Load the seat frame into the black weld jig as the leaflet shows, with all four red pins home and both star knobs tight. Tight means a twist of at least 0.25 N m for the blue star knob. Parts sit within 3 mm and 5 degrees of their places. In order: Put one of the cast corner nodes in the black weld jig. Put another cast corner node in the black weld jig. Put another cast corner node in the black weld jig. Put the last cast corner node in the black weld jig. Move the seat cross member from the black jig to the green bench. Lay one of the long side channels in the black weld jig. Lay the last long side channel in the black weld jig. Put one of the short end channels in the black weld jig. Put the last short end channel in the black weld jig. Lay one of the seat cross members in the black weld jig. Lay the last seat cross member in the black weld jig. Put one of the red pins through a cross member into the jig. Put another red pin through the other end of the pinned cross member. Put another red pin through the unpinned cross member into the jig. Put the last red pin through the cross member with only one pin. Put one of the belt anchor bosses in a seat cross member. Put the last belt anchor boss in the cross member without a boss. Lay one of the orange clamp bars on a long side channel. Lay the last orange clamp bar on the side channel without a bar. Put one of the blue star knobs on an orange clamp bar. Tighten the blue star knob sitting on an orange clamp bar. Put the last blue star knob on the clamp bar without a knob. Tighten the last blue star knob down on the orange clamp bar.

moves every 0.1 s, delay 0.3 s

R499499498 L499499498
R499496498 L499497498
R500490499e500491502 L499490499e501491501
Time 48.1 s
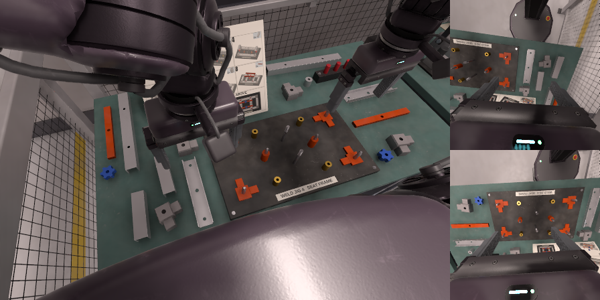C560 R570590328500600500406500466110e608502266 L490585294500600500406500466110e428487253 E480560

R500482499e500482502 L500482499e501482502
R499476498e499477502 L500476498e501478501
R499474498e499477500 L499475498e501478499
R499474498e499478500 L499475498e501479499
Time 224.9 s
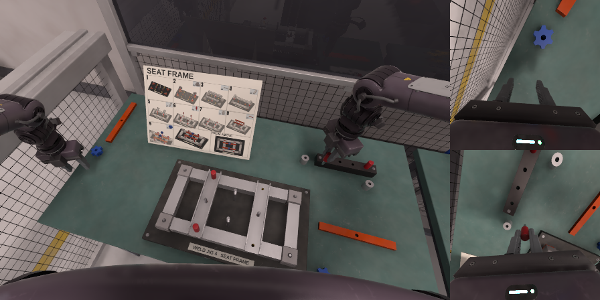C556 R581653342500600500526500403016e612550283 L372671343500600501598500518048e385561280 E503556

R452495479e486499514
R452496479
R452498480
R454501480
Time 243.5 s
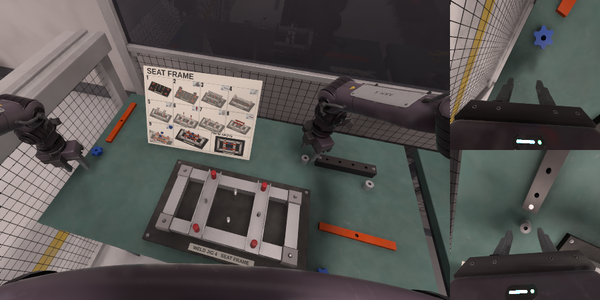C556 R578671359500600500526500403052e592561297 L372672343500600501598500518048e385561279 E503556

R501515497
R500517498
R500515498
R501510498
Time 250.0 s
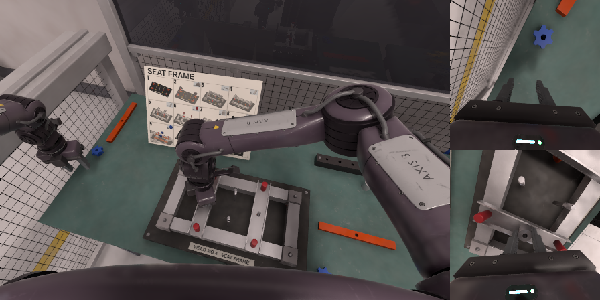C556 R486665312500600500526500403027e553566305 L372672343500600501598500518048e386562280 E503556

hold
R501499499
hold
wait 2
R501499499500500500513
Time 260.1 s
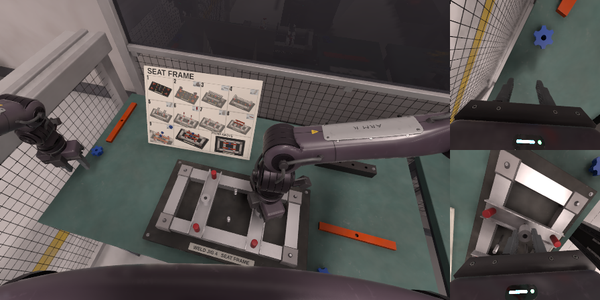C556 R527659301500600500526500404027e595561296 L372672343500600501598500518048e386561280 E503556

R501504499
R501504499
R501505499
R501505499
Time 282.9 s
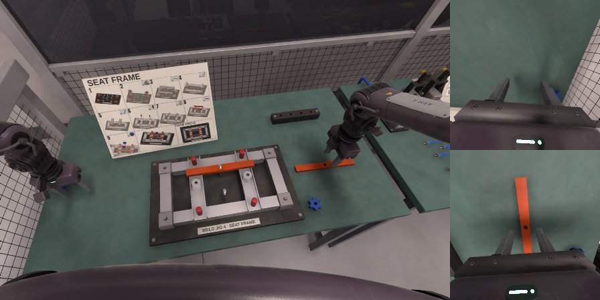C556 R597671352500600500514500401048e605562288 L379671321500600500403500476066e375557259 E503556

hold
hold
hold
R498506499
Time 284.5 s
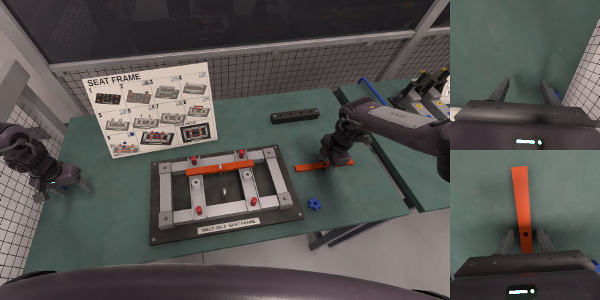C556 R596683354500600500515500401048e597570292 L378671321500600500403500476066e374557260 E503556

hold
R501499499501500500465
hold
hold
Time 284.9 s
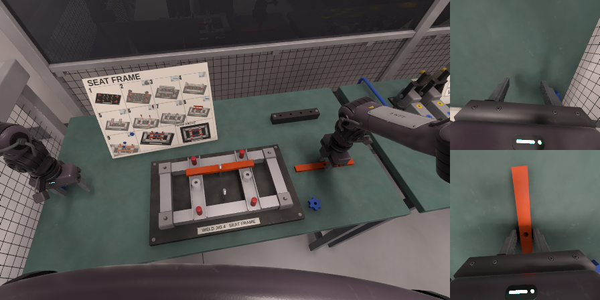C556 R596684353500600500515500401024e597570292 L378671321500600500403500476066e374557260 E503556

R501498499
R501494499500500500500
R501489499
R500484499
R500479497
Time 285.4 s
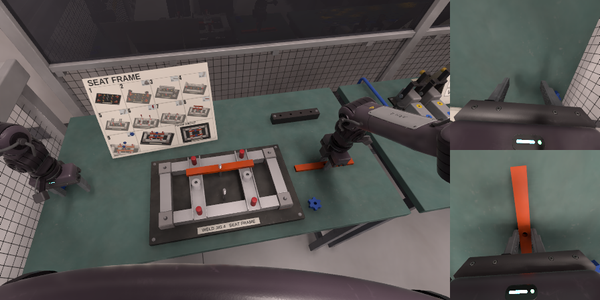C556 R596683353500600500515500401024e598570291 L378671321500600500403500476066e374557260 E503556

R500478498
R500481498
R500485499
R501489499
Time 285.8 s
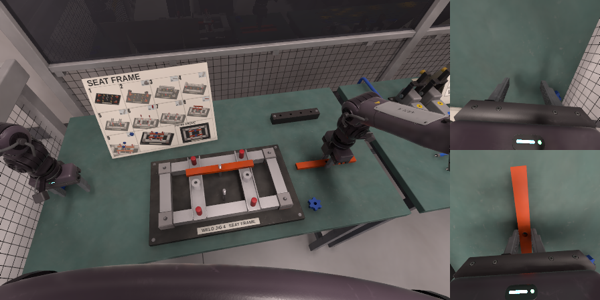C556 R596677353500600500515500401024e602565290 L378671321500600500403500476066e374557260 E503556

R500493499
hold
hold
hold
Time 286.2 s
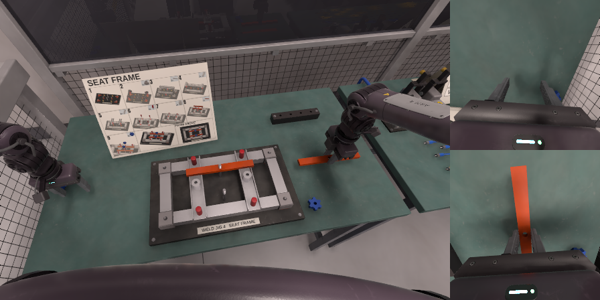C556 R596672353500600500515500401024e603563289 L378671321500600500403500476066e374557260 E503556

R496491497
R491484495
R483480492
R473480487
R463481484e502490500
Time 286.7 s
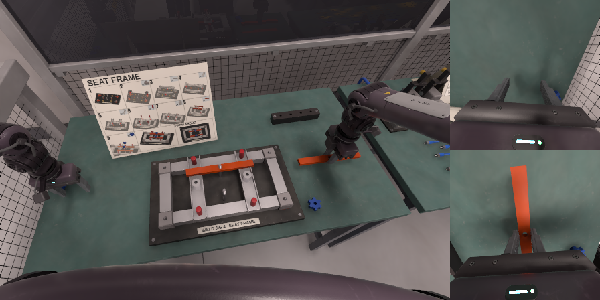C556 R594669353500600500515500401024e604561288 L378671321500600500403500476066e374557260 E503556

R456482482e498492504
R453485481e495495505
R452487480e493497506
R451488480e488499511
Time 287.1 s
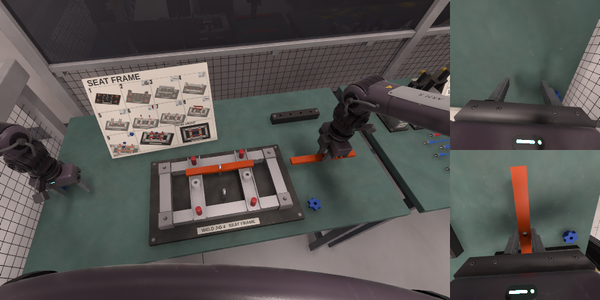C556 R581662348500600500515500401024e607557287 L378671321500600500403500476066e374557260 E503556

R450489480e485500512
R451490480e482501514
R451491480e480502514
R450492480500499500500e475504516
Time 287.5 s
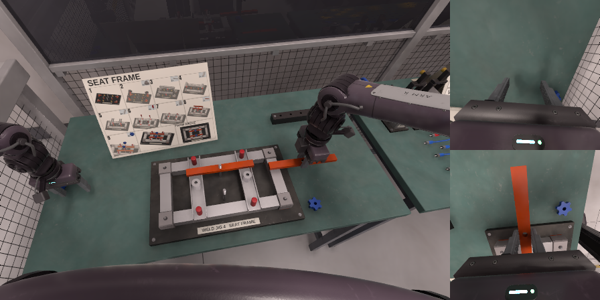C556 R557657339501600500515500401024e603556290 L378671321500600500403500476066e374557260 E503556

R450493480e471503517
R451495479e469505516
R451495480e467506515
R451497479500499501500e464499515
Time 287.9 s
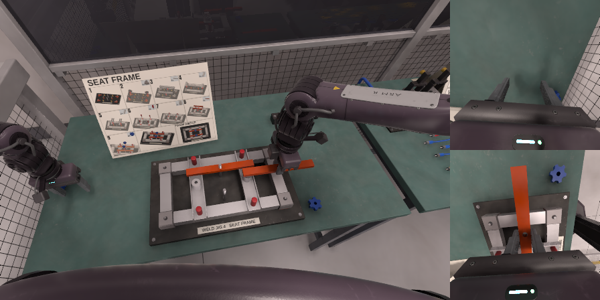C556 R537654331501600500515500401024e594557296 L378671321500600500403500476066e374557260 E503556

R452498480e458494515
R457499482e461499511
R464501485e467505507
R475504489e475507504
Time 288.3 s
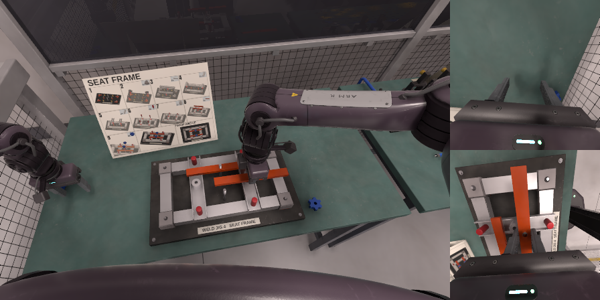C556 R516653323500600500516500401024e578557303 L379671321500600500403500476066e375556260 E503556

R486505493e484505502
R495502496
R499499498
hold
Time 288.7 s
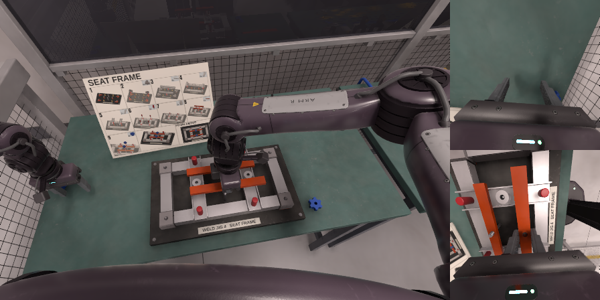C556 R502655318500600500516500401024e569559305 L379671321500600500403500476066e375557260 E503556

hold
R501498498
R502499498
R502500498500499500500
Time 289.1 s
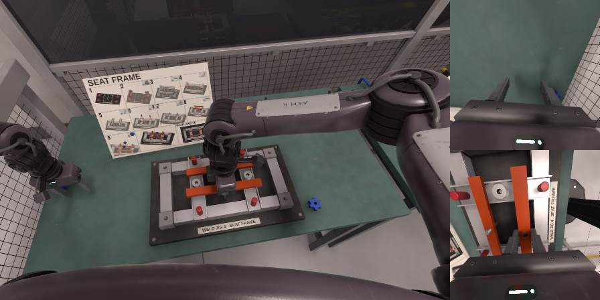C556 R500656317500600500516500401024e568559305 L379671321500600500403500476066e375557260 E503556

R502501498
R502503498
R502503499
R501503499
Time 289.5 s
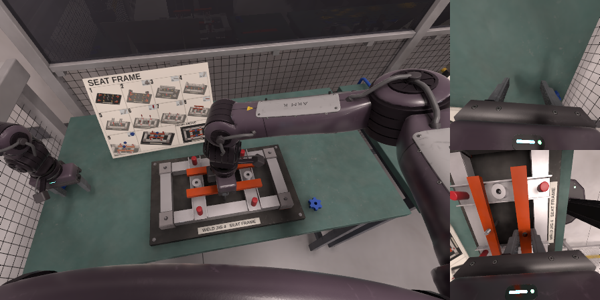C556 R501657317500600500517500401024e568560305 L379671321500600500403500476066e375557260 E503556

R501503499
R501503499
R501503499
R501503499
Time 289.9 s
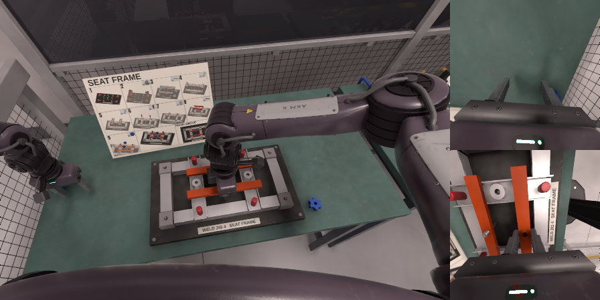C556 R501660317500600500517500401024e568561305 L379671321500600500403500476066e375557260 E503556

R501503498
R501503498
R501503498
R501503499
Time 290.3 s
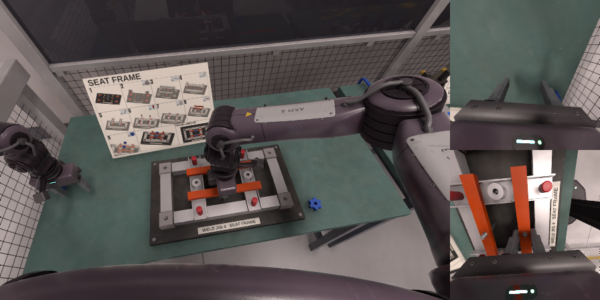C556 R501662317500600500517500401024e567563304 L379671321500600500403500476066e375557260 E503556

R501503499
R501503499
hold
hold
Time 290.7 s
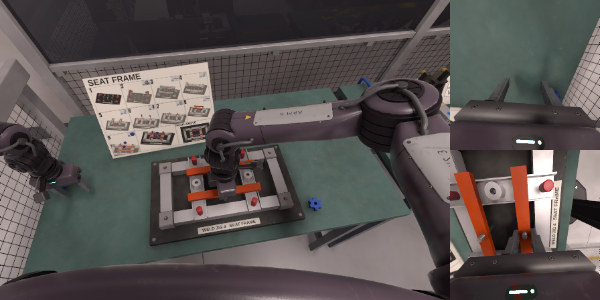C556 R501664317500600500517500401024e567564304 L379671321500600500403500476066e375557260 E503556

hold
R501498499
hold
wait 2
R501499499500500500513
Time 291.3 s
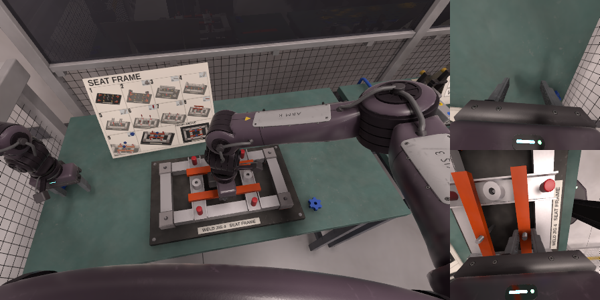C556 R501665317500600500517500401024e567564304 L379671321500600500403500476066e375557260 E503556

hold
hold
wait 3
R501497498 L498498500
R501490498 L490498503
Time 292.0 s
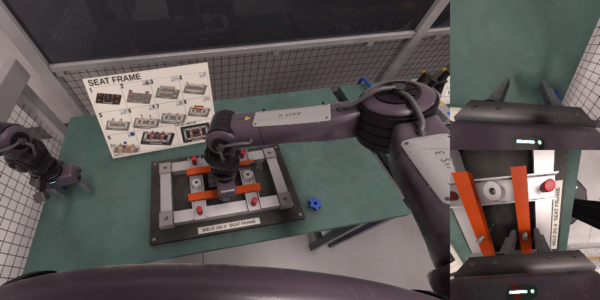C556 R501665317500600500517500401037e567564304 L379671321500600500403500476066e375557260 E503556

R501483499501500500529 L480498507
R501477499 L469498510
R504477499500499500500 L464498513
R512485498499497500500 L463498513
